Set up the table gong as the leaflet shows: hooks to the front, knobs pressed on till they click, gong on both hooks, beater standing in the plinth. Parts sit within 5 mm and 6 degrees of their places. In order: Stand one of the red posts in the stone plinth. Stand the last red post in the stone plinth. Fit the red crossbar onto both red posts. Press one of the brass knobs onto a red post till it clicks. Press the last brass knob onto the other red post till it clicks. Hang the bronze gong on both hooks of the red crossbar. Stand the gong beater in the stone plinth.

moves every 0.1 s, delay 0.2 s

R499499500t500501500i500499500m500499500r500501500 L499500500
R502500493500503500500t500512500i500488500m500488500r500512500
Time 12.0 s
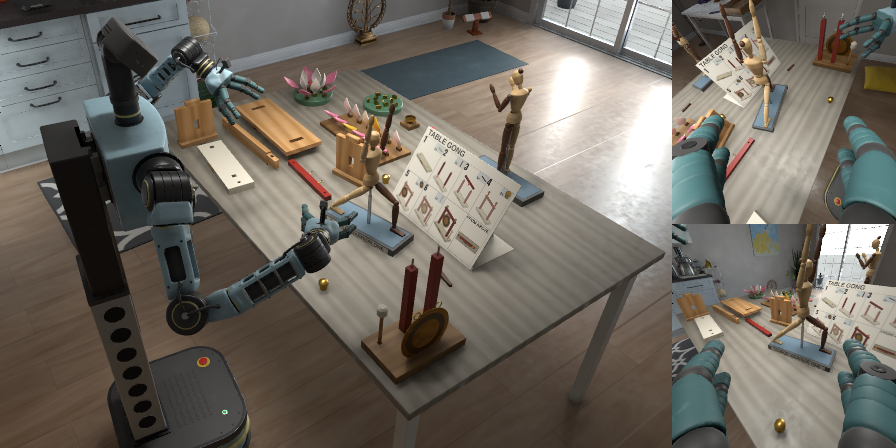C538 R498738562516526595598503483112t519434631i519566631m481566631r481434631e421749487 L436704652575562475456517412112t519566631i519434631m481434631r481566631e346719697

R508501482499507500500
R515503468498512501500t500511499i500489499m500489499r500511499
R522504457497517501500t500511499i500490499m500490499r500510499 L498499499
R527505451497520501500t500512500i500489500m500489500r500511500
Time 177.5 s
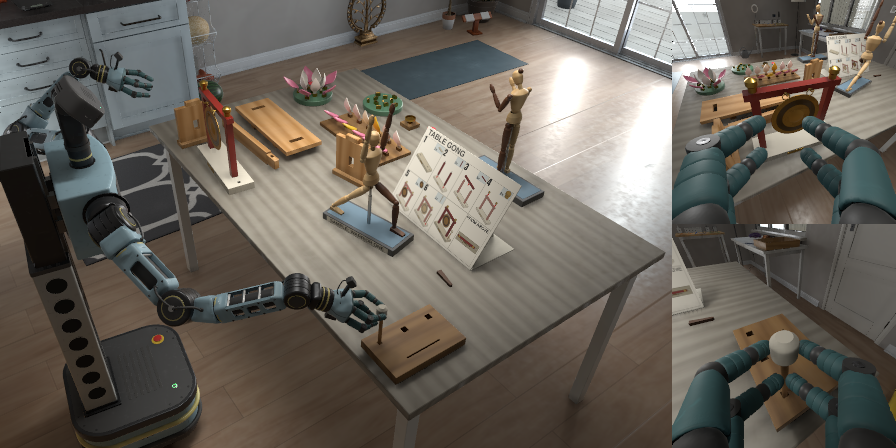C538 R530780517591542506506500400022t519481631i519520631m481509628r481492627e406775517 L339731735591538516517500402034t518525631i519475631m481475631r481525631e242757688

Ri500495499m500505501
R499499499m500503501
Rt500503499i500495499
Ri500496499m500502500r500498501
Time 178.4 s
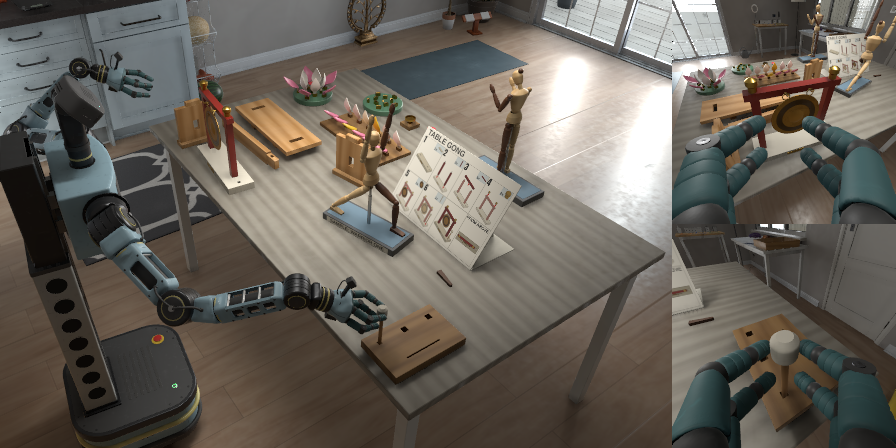C538 R530780517591542506506500400024t519481631i519521631m481518630r481483630e406775517 L339731735591538516518500402034t518525631i519475631m481475631r481525631e242757688

R498471501i500487496m500492497r500507497
R497463502t500506498i500490497m500498499r500502499
R490466513500497500500t500504499i500492498m500504501r500497501
R480477530500492500500t500503499i500494498m500506502r500495502e492504494
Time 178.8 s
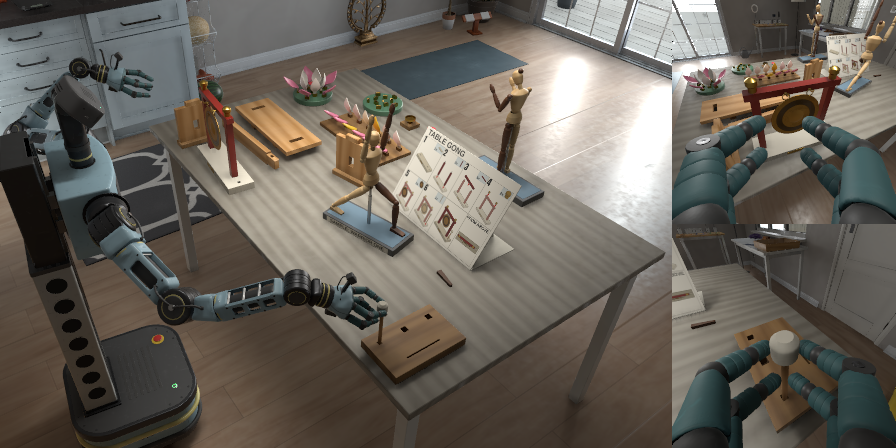C538 R530776517591542506506500400022t519482631i519520631m481511628r481490628e406773516 L339731735591538516518500402034t518525631i519475631m481475631r481525631e242757688

R471489545500488500500i500495499m500506502r500494502e485514493
R466497552500486500500
R465499554500486500500t500506499i500491498m500499500r500501500
R465500555501486500500t500508498i500487496m500494498r500506498
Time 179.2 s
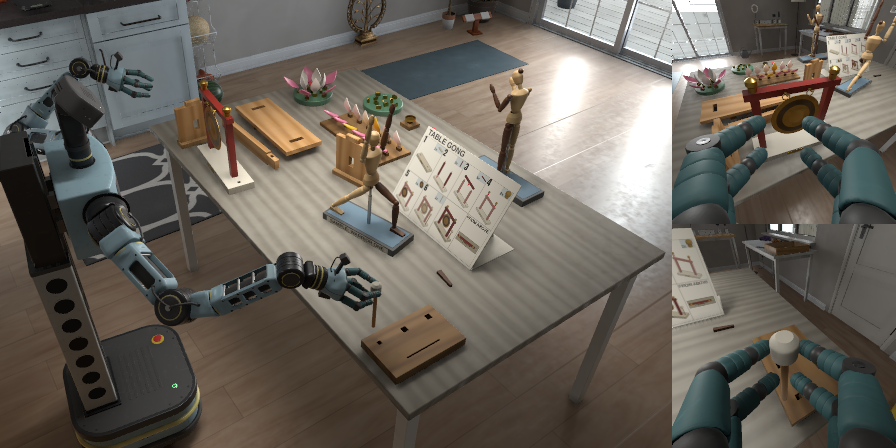C538 R524767526590542512513500401023t519481631i519520631m481515629r481487629e405773514 L339731735591538516518500402034t518525631i519475631m481475631r481525631e242757688

R465501555501486500500i500486496m500493498r500507498e488514499
R465501555501485500500t500507498i500489497m500497499r500503499e490513501
R465501555500485501500t500505499i500492498m500502501r500498501e492512502
R465500555500485500500t500504499i500494498m500505502r500495502e494509503
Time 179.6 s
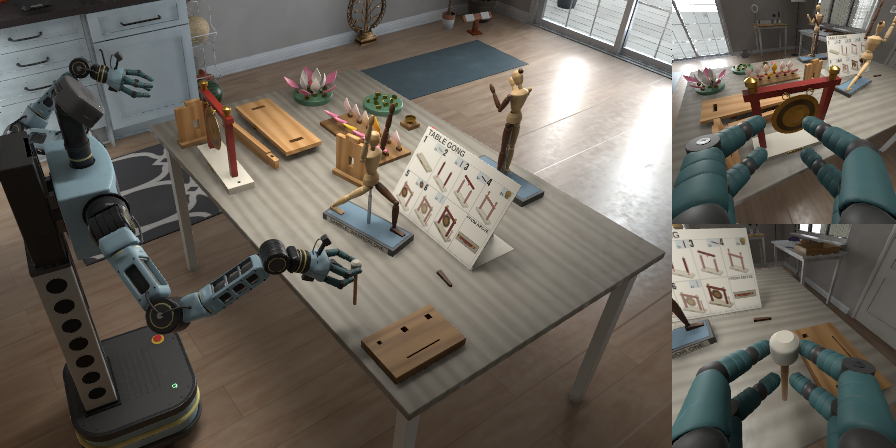C538 R512766545587542526529500404022t519481631i519520631m481512628r481490628e399778512 L339731735591538516518500402034t518525631i519475631m481475631r481525631e242757688

R465501555500485500500t500503499i500495498m500505502r500494502e495508503
R465500555501485500500t500503499i500496498m500505501e497507504
R465501555501485501500t500502499i500496499r500496501e500506506
R465500555501485501500i500497499m500503500e502505507
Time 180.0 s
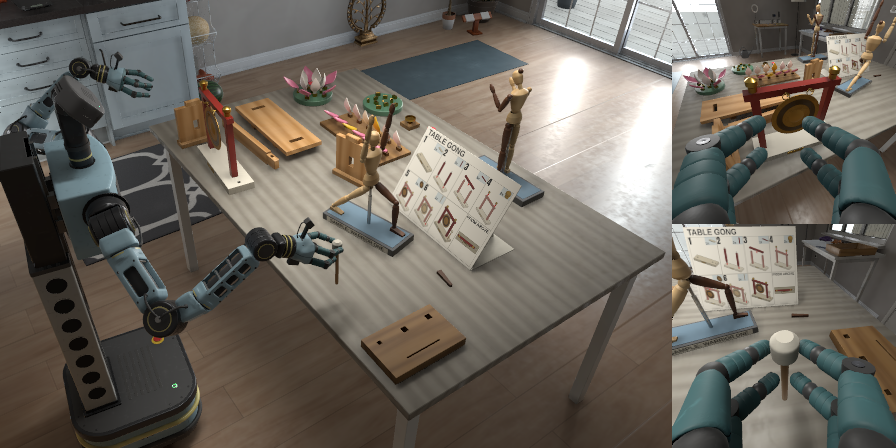C538 R500767565581542541545499411023t519481631i519521631m481515630r481487629e396782513 L339731735591538516518500402034t518525631i519475631m481475631r481525631e242757688

R465500555500485500500i500495499m500501500r500499500e504505508
R465500555500485500500t500506499i500490498m500496499r500504499e506505510
R466500555501486500500t500508498i500486496m500491498r500509497
R466500555501486500500t500509497m500491497
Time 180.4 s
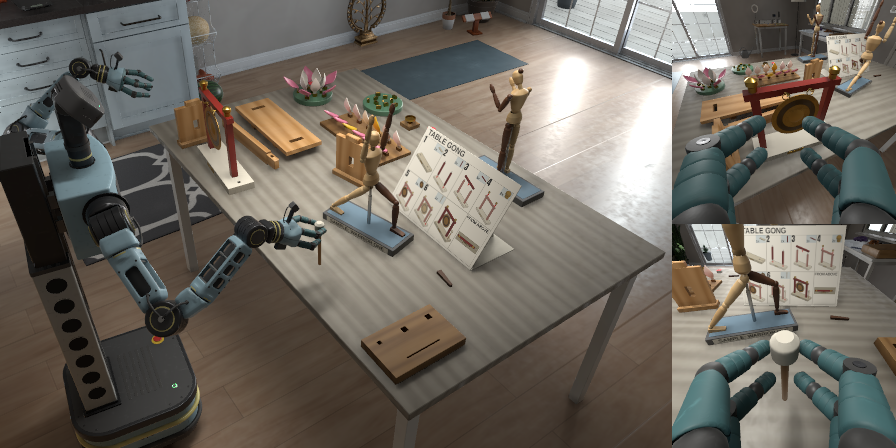C538 R487767585572542554560500420024t519481631i519521631m481518630r481483630e397784515 L339731735591538516518500402034t518525631i519475631m481475631r481525631e242757688

R466500555501485500500t500507498i500489497m500496499r500504499
R465500555500485500500t500505499i500492498m500502501r500498501
R465500555500485500500t500504499i500494498m500505502r500495502e512506525
R465500555501485500500t500503499i500495499m500506502r500494502e512507529
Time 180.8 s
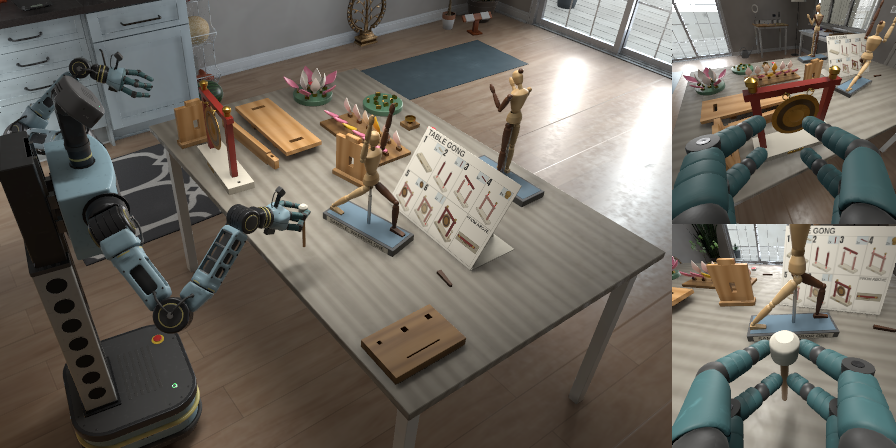C538 R475767605563542566573500431022t519481631i519520631m481510628r481491628e400786520 L339731735591538516518500402034t518525631i519475631m481475631r481525631e242757688

R465500556501485500500t500503499i500496499m500505501r500495501e512507531
R465500556501485500500t500502499i500496499m500504501r500496501e512506533
R465499555501485500500i500497499m500503501e511505535
R466499555500486500500r500498501
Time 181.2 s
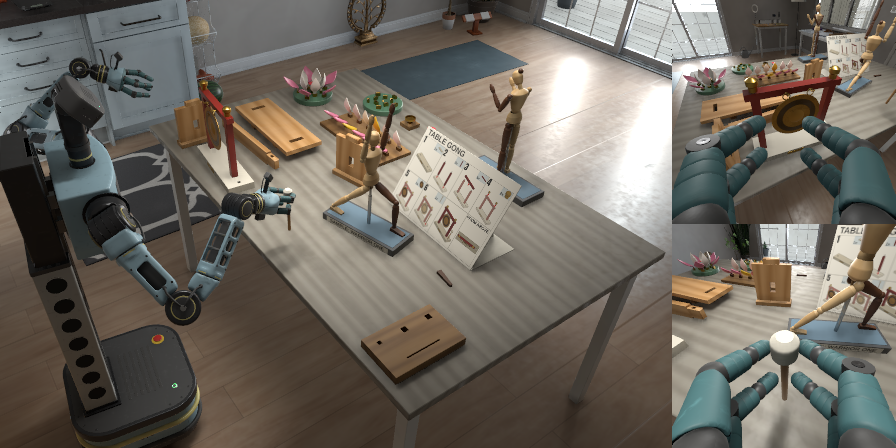C538 R463767625550542575583500445023t519481631i519521631m481516630r481486630e404788529 L339731735591538516518500402034t518525631i519475631m481475631r481525631e242757688

R466500555500486500500i500495499r500499500
R465500555501485500500t500504499i500492498m500497499r500503499
R465499555501485500500t500505498i500491497m500496498
R465499555501485500500r500504498e504499543
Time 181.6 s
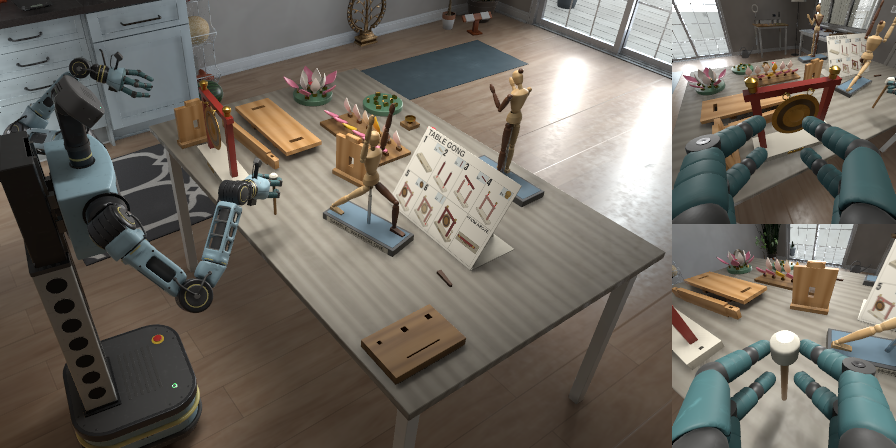C538 R451767645537543583592500460024t519481631i519521631m481518631r481483631e408789542 L339731735591538516518500402034t518525631i519475631m481475631r481525631e242757688

R466499555500486500500t500505499m500498499r500502499e503498544
R466500555500486500500t500507499i500490497m500497499r500503499e501496544
R465500555501486500500t500509498i500487496m500494498r500506498e500494544
R465500555501486500500m500495499r500505499e498492544
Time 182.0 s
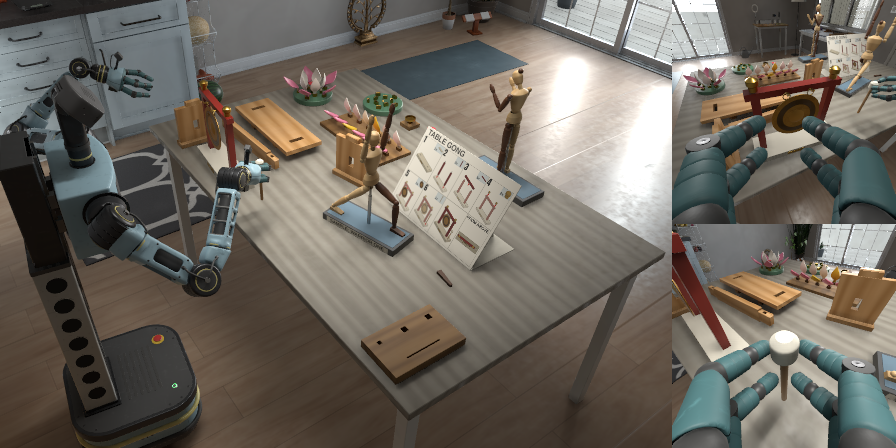C538 R439768665521543588597500476023t519481631i519520631m481515629r481487629e410788557 L339731735591538516518500402034t518525631i519475631m481475631r481525631e242757687

R467501552501487500500t500506498i500490497m500500501r500501500e496491542
R471505548501490500500t500505499i500493498m500504502r500496502e494492538
R477509540501493500500t500504499i500494499m500505502r500494502e492494531
R483511531t500503499i500495499m500505501e492497524
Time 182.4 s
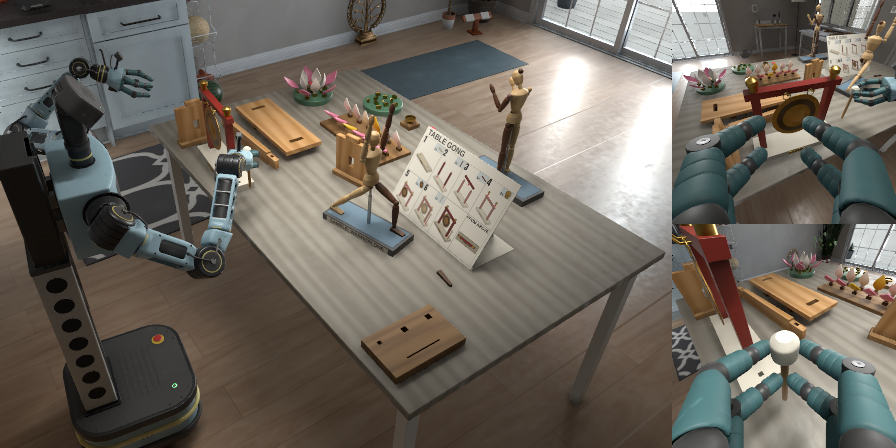C538 R427768685506543590600500493022t519481631i519520631m481510628r481491628e410786572 L339731736591538516518500402034t518525631i519475631m481475631r481525631e242757688

R489509521i500495499m500504501r500496501e493499516
Rt500502500i500496499m500503501r500497501
Rm500503501r500497501
hold
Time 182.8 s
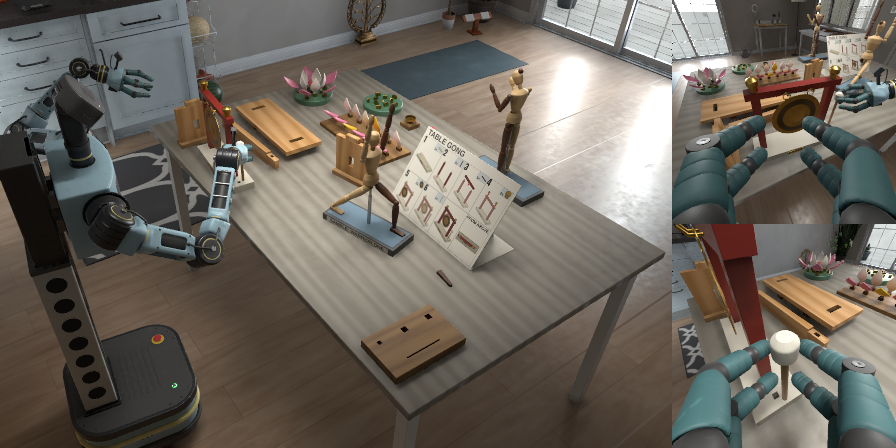C538 R420772698501542591600500499023t519481631i519521631m481516630r481486630e408784581 L339731736591538516518500402034t518525631i519475631m481475631r481525631e242757687

Rt500502499i500497499
Rr500499500
Rm500501500
Rr500499500
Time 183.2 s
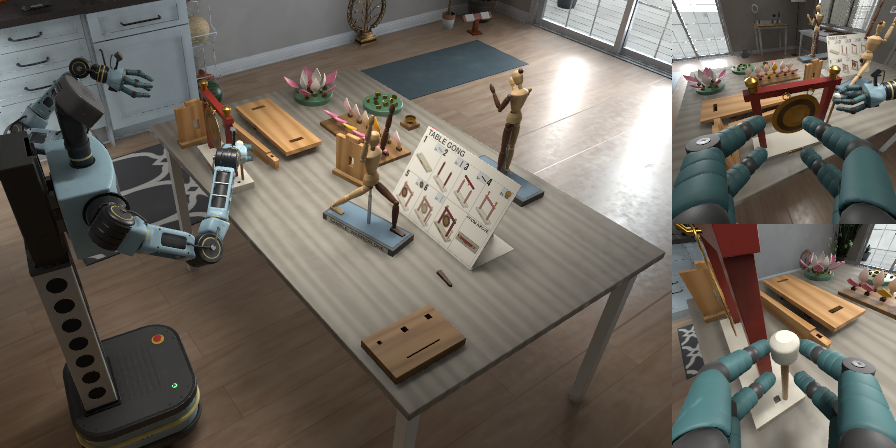C538 R419772699501542591600500499024t519481632i519521631m481518631r481483631e407784582 L339731735591537516518500402034t518525631i519475631m481475631r481525631e242757688

R500499498
Ri500496499
Rt500503499i500494498m500498499r500502499
Rt500504499i500493498m500497499r500503499
Rm500497499r500503499
Rt500506499i500492498m500496499r500504499
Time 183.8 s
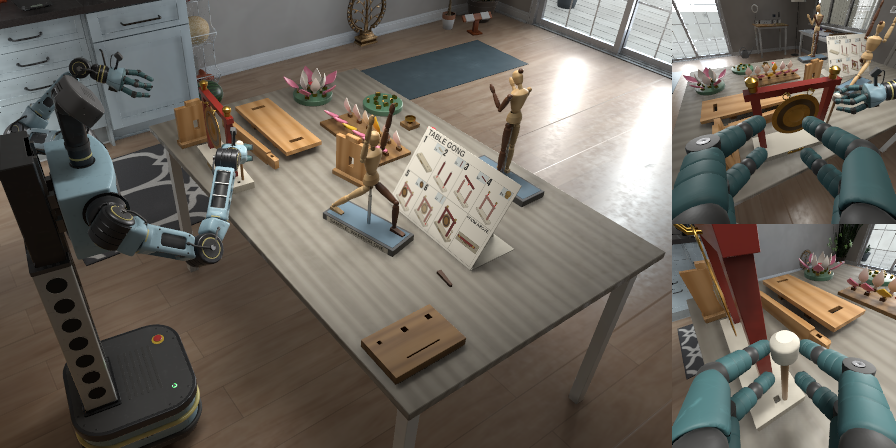C538 R420772698501542591600500499024t519481631i519521631m481518630r481483630e407784582 L339731735591537516517500402034t518525631i519475631m481475631r481525631e242757688

R499499499t500505498m500498499r500502499
R492501500t500504499i500494499
R486503501t500503499i500495499m500502501r500498501
R487504500i500495499
R493504499t500502500i500496499m500503501r500497501
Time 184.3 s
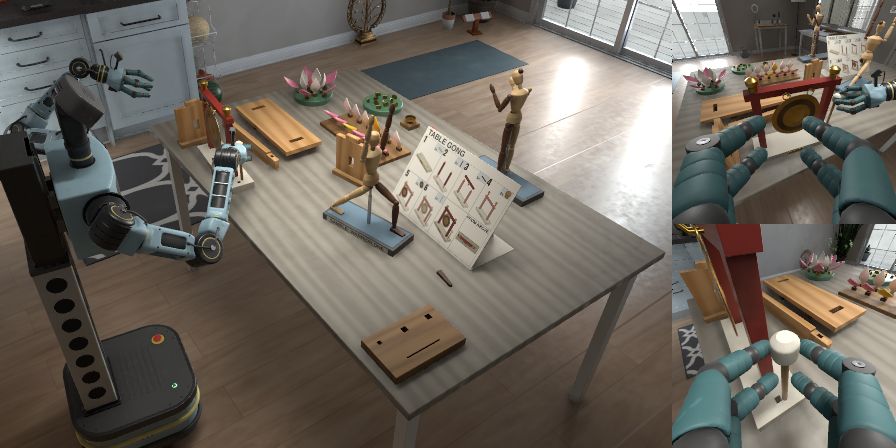C538 R418772699501542591600500499023t519481631i519521631m481515629r481486629e407785582 L339731735591537516517500402034t518525631i519475631m481475631r481525631e242757688

R498504499
R500505499m500502500
R500506499r500499500
R500506498t500502499i500497499r500499500
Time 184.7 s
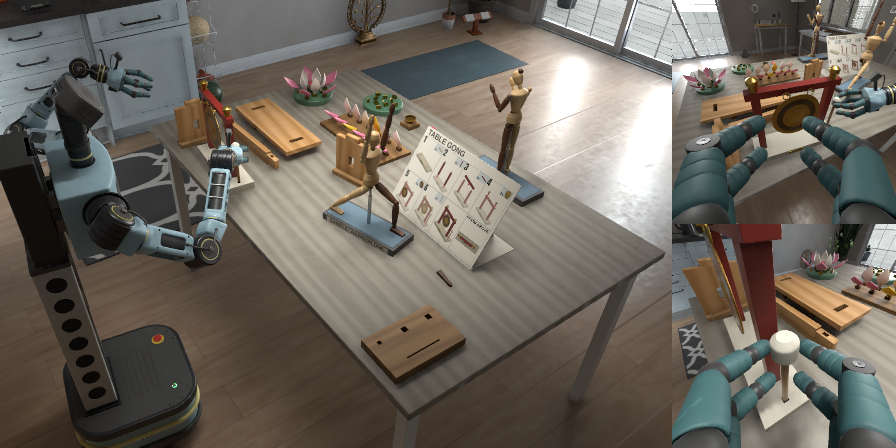C538 R416774699501542591600500499024t519481632i519521631m481518630r481484630e406786582 L339731735591537516518500402034t518525631i519475631m481475631r481525631e242757688

R499505498
hold
Rt500503499i500495499m500499500r500501500
R500499499t500505499i500491498m500495499r500505499
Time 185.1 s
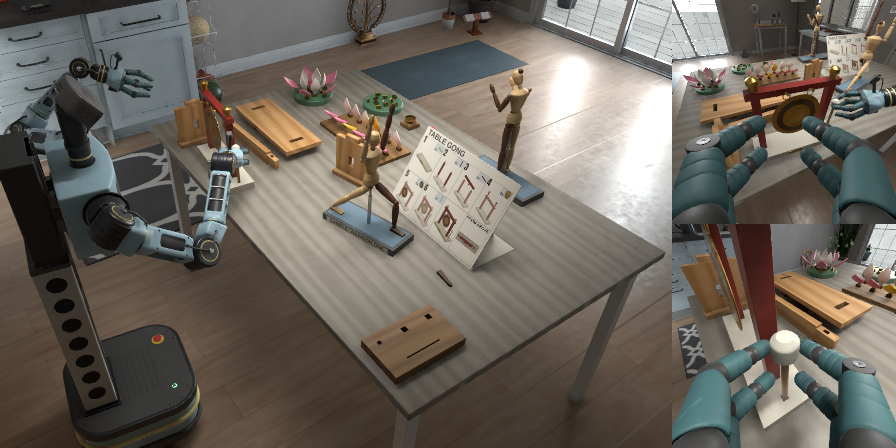C538 R416776699501542591600500499024t519481631i519521631m481519630r481483630e406787581 L339731735591537516517500402034t518525631i519475631m481475631r481525631e242757688

Rt500507498i500489497m500493498r500507498
R500499499t500506499i500491498m500496499r500504499
R499503499t500504499i500493498m500499500r500500499
R499507499t500503499i500494498m500503501r500497501
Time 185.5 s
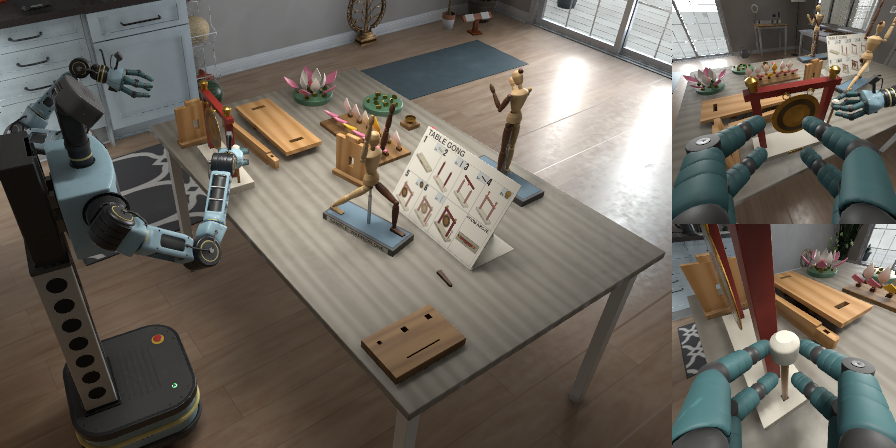C538 R416776699501542591600500499023t519481631i519520631m481514629r481487629e405787581 L339731735591537516517500402034t518525631i519475631m481475631r481525631e242757688

R500510499i500495498m500504501r500496501
R500509498t500503499i500496499
R500506498m500503501r500497501
Rt500502499i500497499r500499500
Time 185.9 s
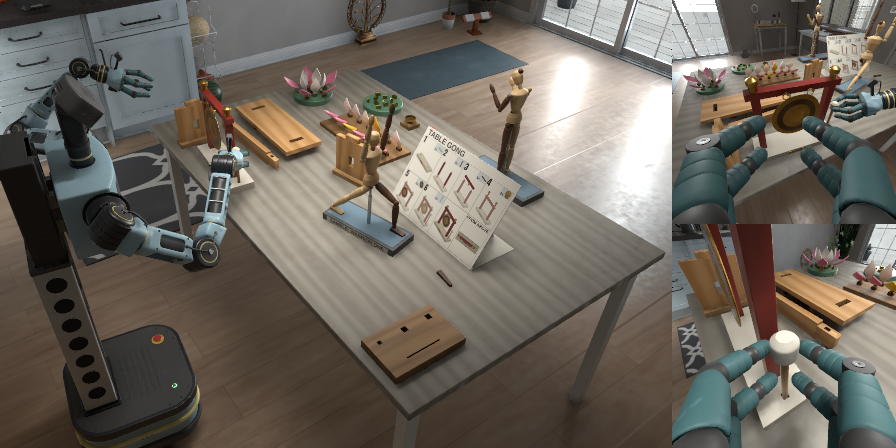C538 R416779699501542591600500499023t519481631i519521631m481516630r481485630e405788580 L339731735591537516518500402034t518525631i519475631m481475631r481525631e242757688

Rt500501500i500499500m500499500r500501500
Rt500499500i500501500m500500499r500500499
Rt500497500i500502500m500501499r500498500
Rm500502500
hold
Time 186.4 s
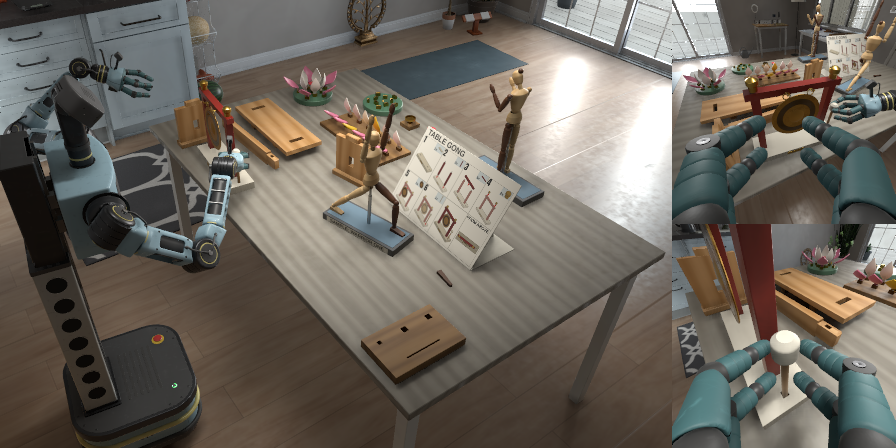C538 R416780699501542591600500499025t519480631i519522632m481517630r481484630e405788580 L339731735591537516517500402034t518525631i519475631m481475631r481525631e242757688

Rt500498500m500504501r500496501
Rm500504501r500495501
Rt500495500i500504500m500508501r500491501
Rt500495500i500505500
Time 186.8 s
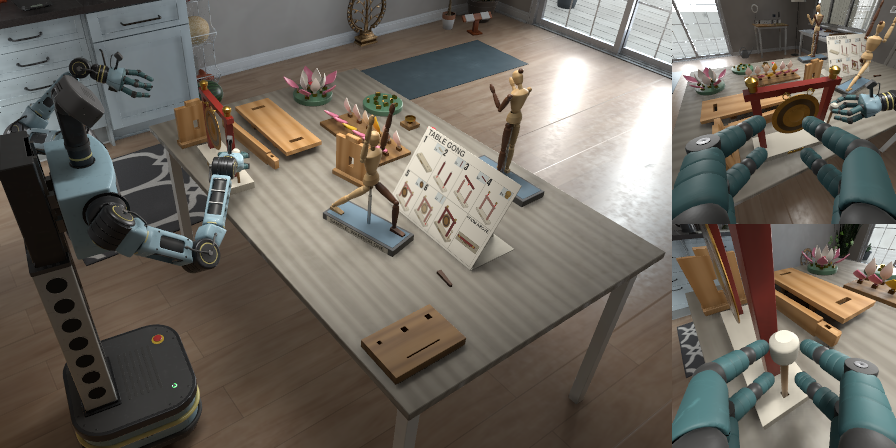C538 R416780699501542591600500499029t519478631i519523631m481519630r481482630e405788580 L339731735591537516517500402034t518525631i519475631m481475631r481525631e242757688

hold
Rm500503500r500497500
hold
hold
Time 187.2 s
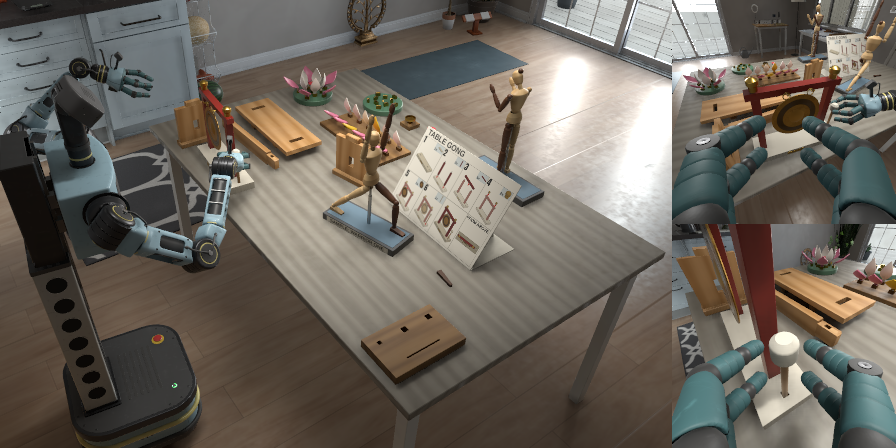C538 R416780699501542591600500499038t519473631i519527632m481526631r481474631e405788580 L339731735591537516517500402034t518525631i519475631m481475631r481525631e242757688

hold
R499495490
R499491480t500494500i500505500m500506500r500494500
R499487467499500500500t500485500i500515500m500515500r500485500e505505479
